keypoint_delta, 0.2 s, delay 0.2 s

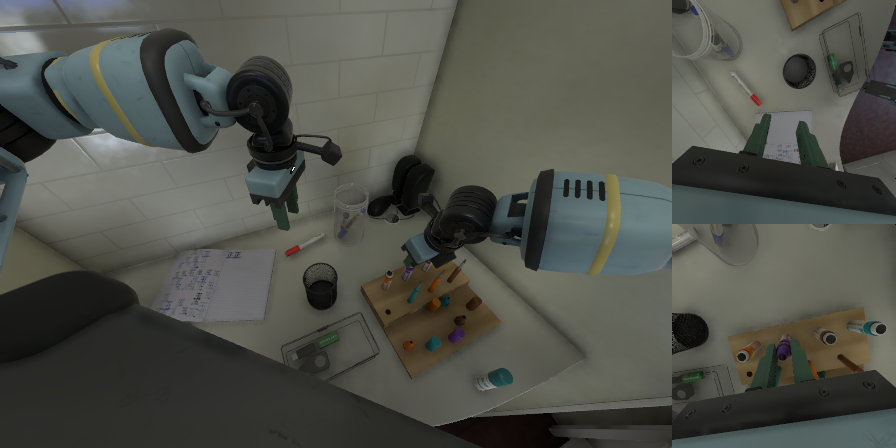R 185 455 294, -11 97 22, 90 0 43, 20. L -91 306 298, -1 100 0, -25 -1 -97, 36. Base. Head 19 48. Camera 571, 0 74 67, 100 0 0

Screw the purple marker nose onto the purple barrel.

R500506500518499508482499491 L500500500 B500500500 E499500
